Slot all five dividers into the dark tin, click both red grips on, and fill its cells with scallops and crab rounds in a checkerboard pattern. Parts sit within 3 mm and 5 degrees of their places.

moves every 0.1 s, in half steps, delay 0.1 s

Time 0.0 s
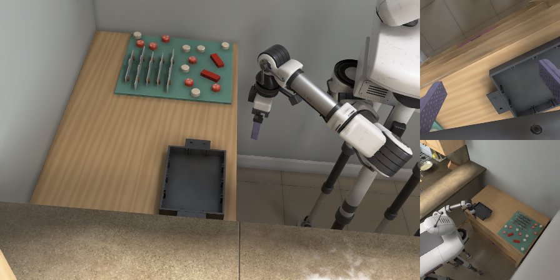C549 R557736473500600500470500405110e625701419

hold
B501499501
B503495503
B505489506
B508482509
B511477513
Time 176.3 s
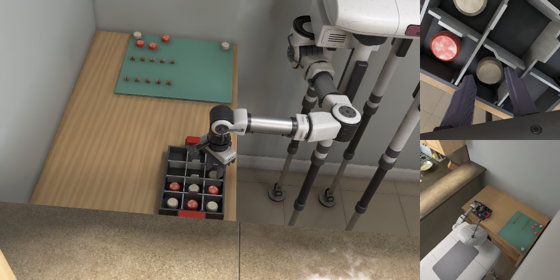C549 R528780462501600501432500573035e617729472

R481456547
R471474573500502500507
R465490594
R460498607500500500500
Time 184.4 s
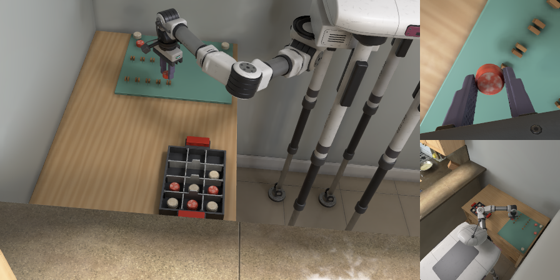C549 R484771562500600500432500573032e544715496

R532500389
R533500387
R533500387
R531498386
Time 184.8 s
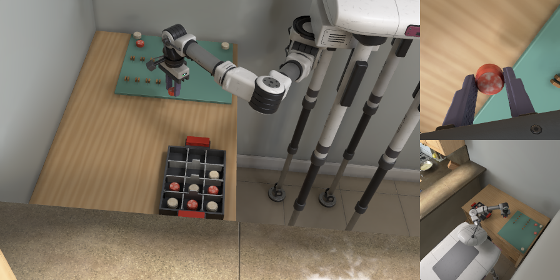C549 R491771539500600500432500573032e560717484

R531498386
R531500386
R531500386
R531500386e569514480
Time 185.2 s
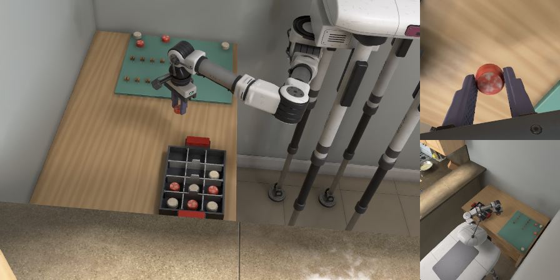C549 R497771516500600500432500574032e577719476

R533498387
R533500387
R533498387
R531500386
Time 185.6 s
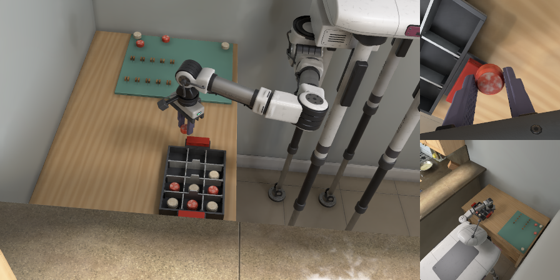C549 R504771493501600500432500573032e591721473

R531500388
R529504394
R528508404
R520514429
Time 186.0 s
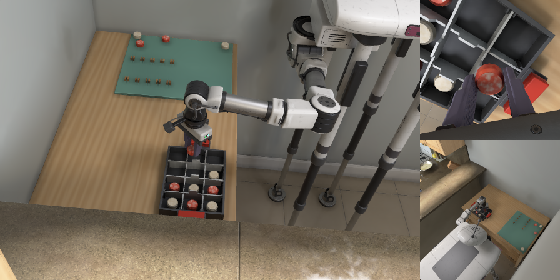C549 R510771471501600501432500574032e600722472

R513518452
R505518476
R503514490
hold
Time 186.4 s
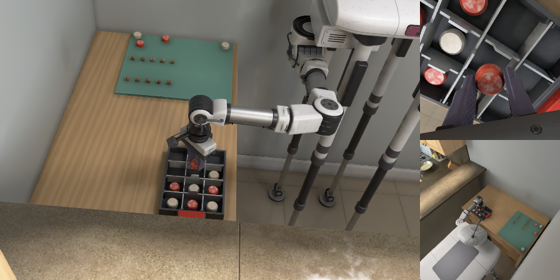C549 R513774462501600501432500573032e602724472

hold
hold
R499510502
R501522503
R501536503
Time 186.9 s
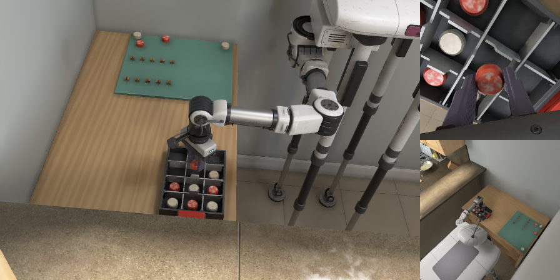C549 R513775463501600501432500573032e603724471

R502542501
R500540500
R500534500
R500524500e498518499
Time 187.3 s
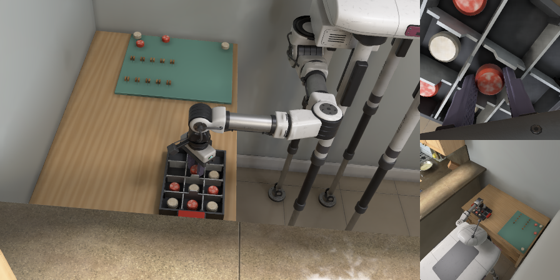C549 R513783463501600501432500573032e603728471

R500518500e498514499
R500510500e498508499
R500504500500500500503e498502499
hold
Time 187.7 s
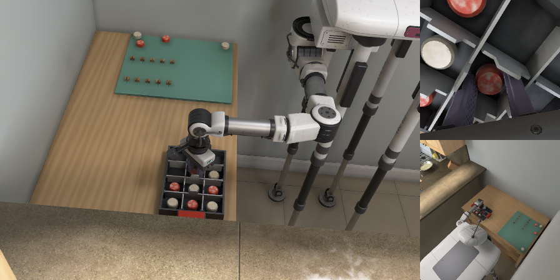C549 R513787463501600501432500573032e603731471

hold
hold
hold
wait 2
R500490500
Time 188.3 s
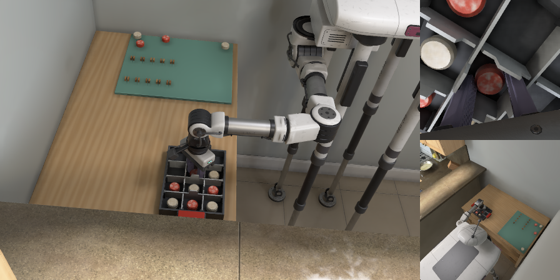C549 R513787463501600501432500573035e603731471

R500480500
R500460500
R502446501
R501436509
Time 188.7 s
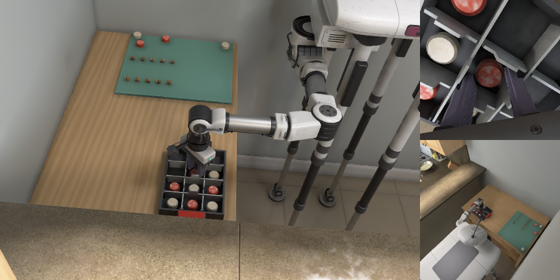C549 R513782463501600501432500573035e603729471

R504438522
R506452548
R511470573502500501507
R516488597503500499500
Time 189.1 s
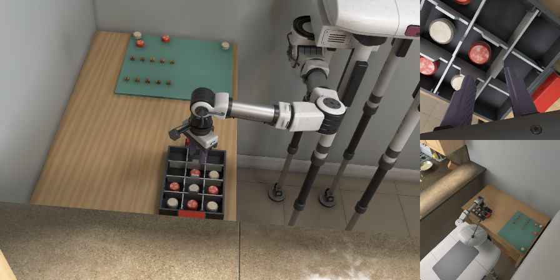C549 R514771469501600500432500573035e604723472

R518498610
R520504619e504502499
R520504619
R520504619503500499500
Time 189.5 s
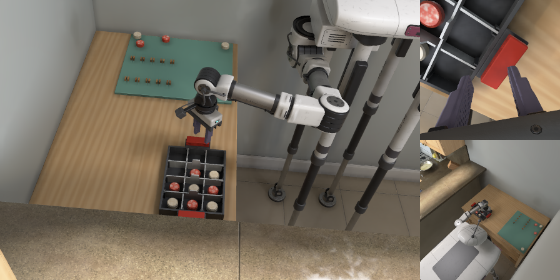C549 R517770491501600501432500573042e606721472

R520504619504500499500
R519502621
R520502619
R520502617
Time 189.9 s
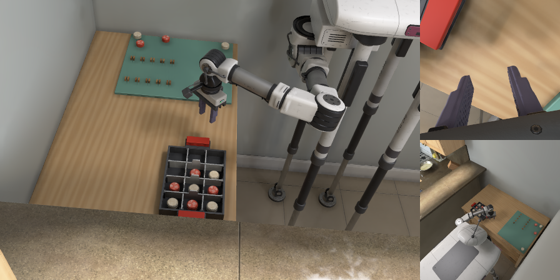C549 R521771515501600502432499573042e602720472

R520504619503500499500
R520504619e432488510
R518502619e422490514
R518502617
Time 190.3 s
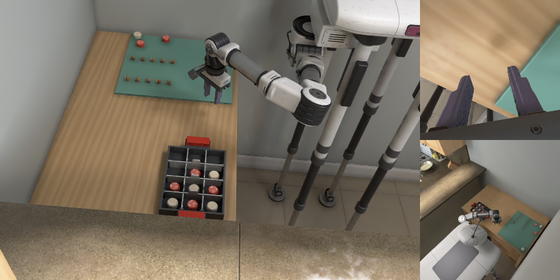C549 R525771539501600502432499573042e591717473

R518502617503500499500
R520504617
R521502615
R521502615
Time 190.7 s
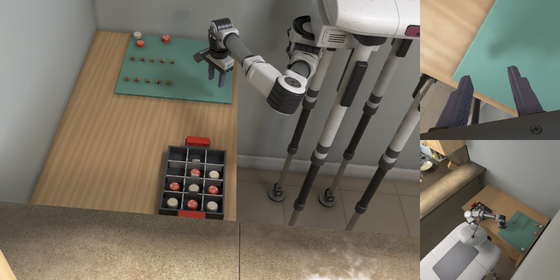C549 R529772562501600502432499573042e573712479

R518502617
R518504617503500499500e394478578
R518502617e398482586
R519502615e405482596
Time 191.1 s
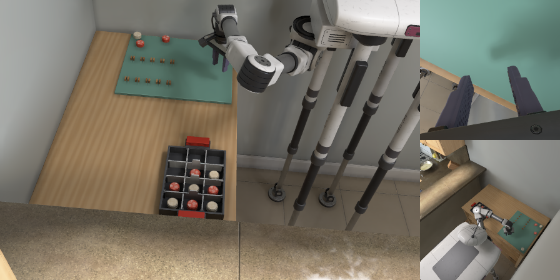C549 R533772586501600503432499573042e551706493

R516502616502500501500e413480605
R516502616e421482612
R518502617e426494615
R518502617502500501500e428522616
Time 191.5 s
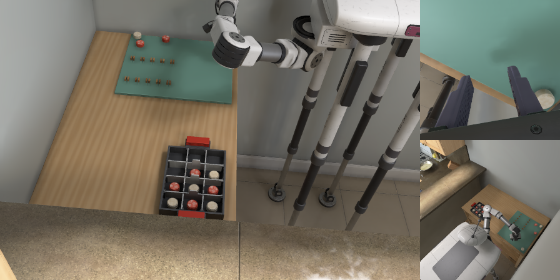C549 R536773610501600503432498573042e533702515

R517504614e437532615
R513512598
R513522579502500501500
R507530550
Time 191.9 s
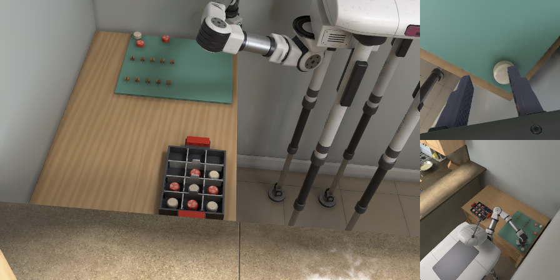C549 R540775631501600504432498573042e521706538

R504532526
R500526508
R499516502
hold
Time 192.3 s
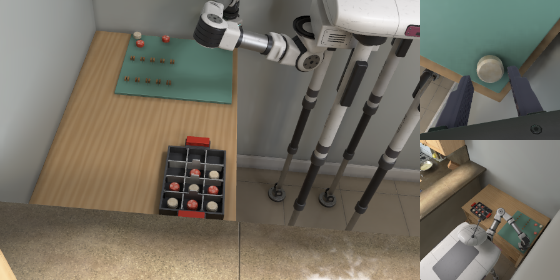C549 R541780637501600505432497573042e519708547

R500502500
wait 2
R500502500
R498508499
R498512499
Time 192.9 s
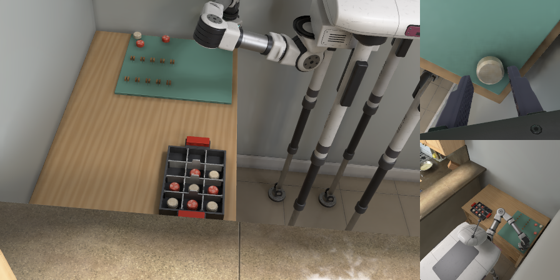C549 R541781637501600505432497573042e518708547

R498512499
R500512500
R500512500
R500512500
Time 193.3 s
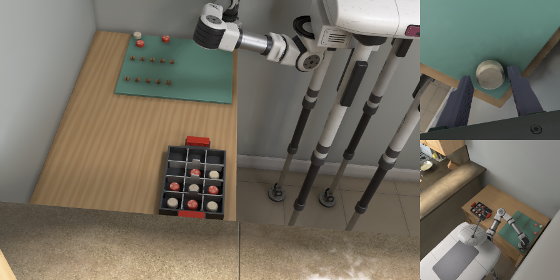C549 R540783636501600505432497573042e518709547

R500512500
R500508500
R500504500
hold
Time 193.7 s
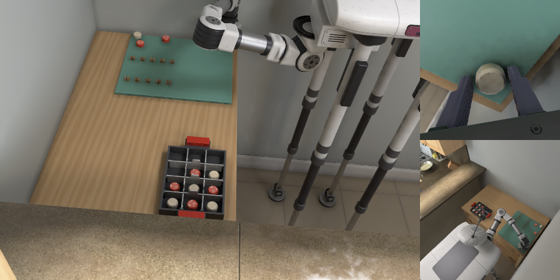C549 R540786636501600505432497573042e518710547

R500500500500500500497
R500500500500500500496
hold
R500500500500500500497
hold
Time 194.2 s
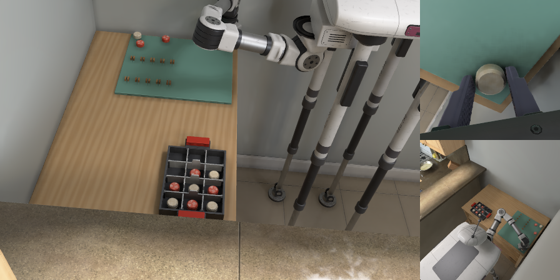C549 R540786636501600505432497573038e518711547

R500500500500500500497
hold
hold
R500500500500500500497
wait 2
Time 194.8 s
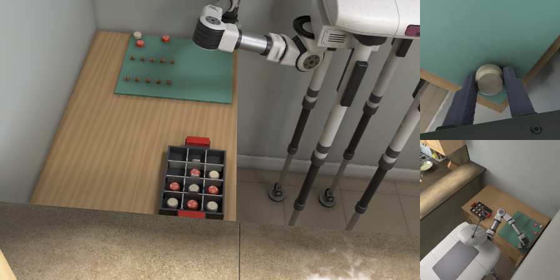C549 R540786636501600505432497573031e518711547

R500492500
R500480500
R500462500
R499450497
R495446484
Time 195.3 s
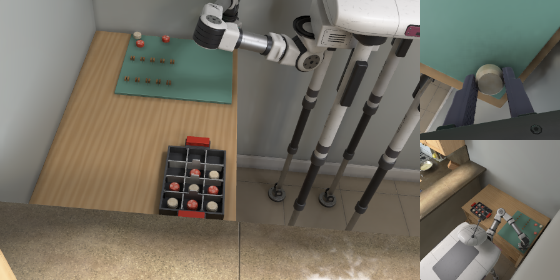C549 R540782636500600505432497573031e518709547

R490450465
R485466439
R482480417e528504410
R477492399498500499500
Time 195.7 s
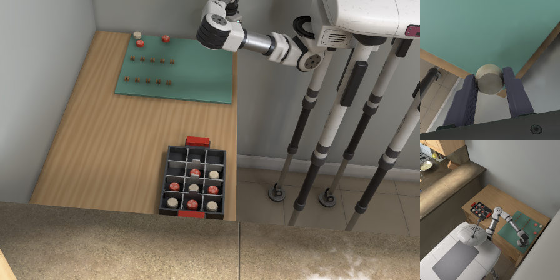C549 R539772630501600505432497573031e522704538

R475498392
R474500389
R474500389
R472500389e572526397
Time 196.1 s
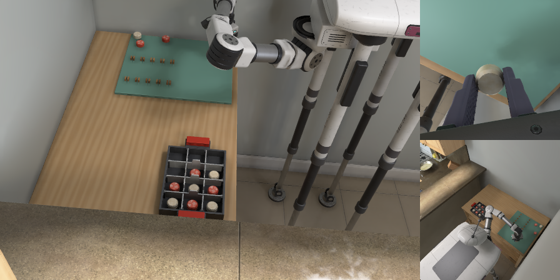C549 R534771609501600505432497573031e531707515

R473500391
R474500389
R474500389497500501500
R472498389
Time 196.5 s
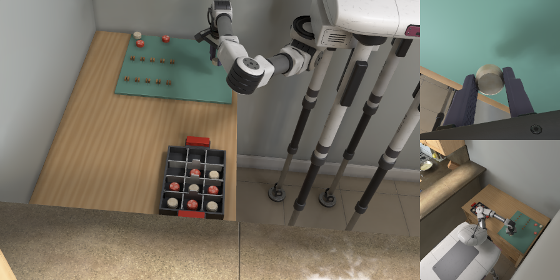C549 R527771583501600504432497573031e552713491

R471498391e588526439
R472500389498500499500e586528447
R472500389e580526458
R472500389497500501500
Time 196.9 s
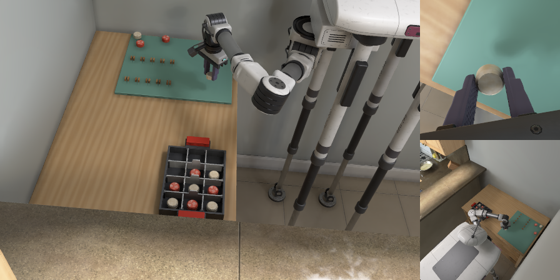C549 R522771561501600504432498573031e569718479

R472500389
R472500389497500501500
R470498388
R470498388
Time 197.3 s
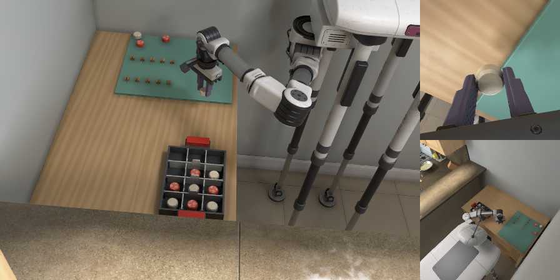C549 R517771541501600503432498573031e580721475

R472498389498500499500
R472500389
R472500389497500501500e525512495
R472500387497500501500e520512496
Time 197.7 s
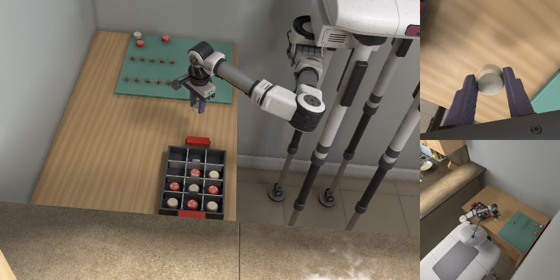C549 R511771516501600503432499573031e591723473

R472498389e513506498
R470498388497500501500e504502499
R470498388496500501500e500500500
R472498387e489502501
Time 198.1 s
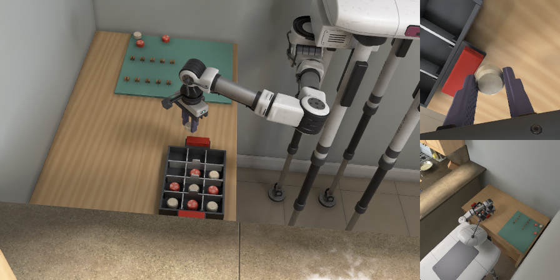C549 R506771496501600502432499573031e592724472

R472500389e487500502
R474504396e482500503
R477508407497500501500e482502503
R481514431
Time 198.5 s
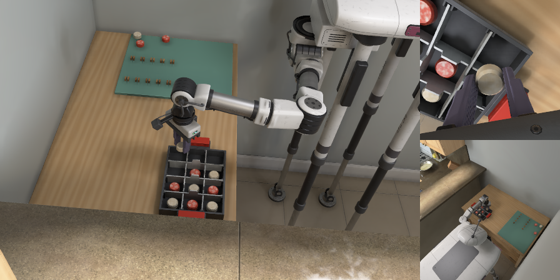C549 R501771474502600502432500573031e590724473

R486518456
R492518479
R496512492
hold
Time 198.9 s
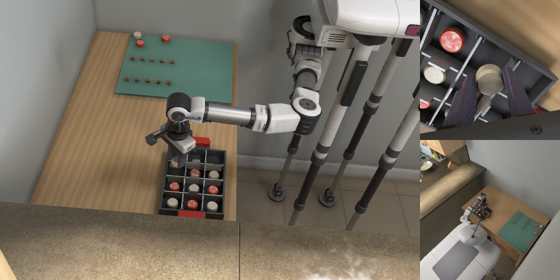C549 R498774463501600501432500573031e587726473

R499502502
hold
hold
hold
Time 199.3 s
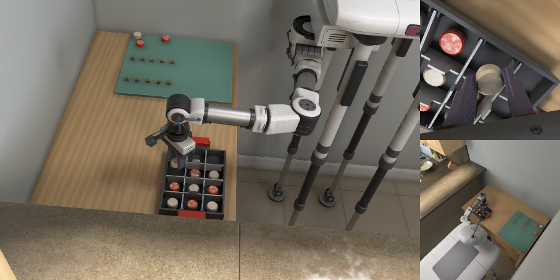C549 R498775463501600501432500573031e587726473

R502510501
R502522501
R502536501
R501542503
R501542503
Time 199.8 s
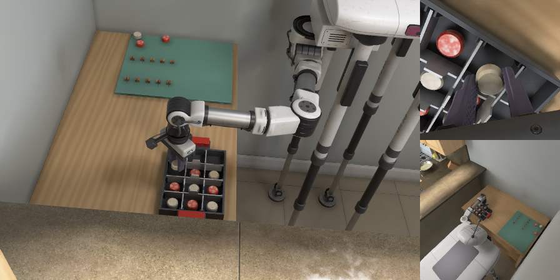C549 R498779463501600501432500573031e587728473

R500534500
R500526500
R500518500
R500510500
